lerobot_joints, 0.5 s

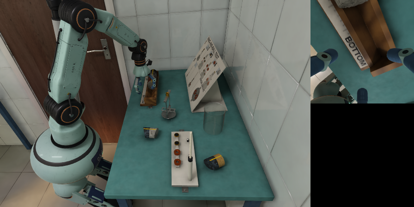R joints -51 14 114 -11 46 115, 258 328 916, 0 0 -100, 54 -84 0, 80, tips 0 -48 147, 42 24 146, -41 24 147. Torso joints 203. Base. Camera 440 -637 1545, -10 79 -61, 99 6 -9
{"j1.pos": -50.6, "j2.pos": 14.0, "j3.pos": 113.9, "j4.pos": -11.2, "j5.pos": 45.9, "j6.pos": 115.5, "grip.pos": 56, "thumb_x.pos": 0.0, "thumb_y.pos": -47.9, "thumb_z.pos": 146.5, "index_x.pos": 42.3, "index_y.pos": 24.0, "index_z.pos": 146.2, "middle_x.pos": -41.1, "middle_y.pos": 24.0, "middle_z.pos": 146.6, "t1.pos": 202.5, "forward.pos": 0.0, "left.pos": 0.0, "turn_left.pos": 0.0}

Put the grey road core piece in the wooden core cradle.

{"j1.pos": -37.9, "j2.pos": 0.5, "j3.pos": 130.9, "j4.pos": -9.9, "j5.pos": 41.1, "j6.pos": 134.5, "grip.pos": 56, "thumb_x.pos": 0.0, "thumb_y.pos": -47.8, "thumb_z.pos": 146.5, "index_x.pos": 41.9, "index_y.pos": 23.9, "index_z.pos": 146.1, "middle_x.pos": -40.7, "middle_y.pos": 23.5, "middle_z.pos": 146.7, "t1.pos": 202.5, "forward.pos": 0.1, "left.pos": 0.0, "turn_left.pos": 0.0}
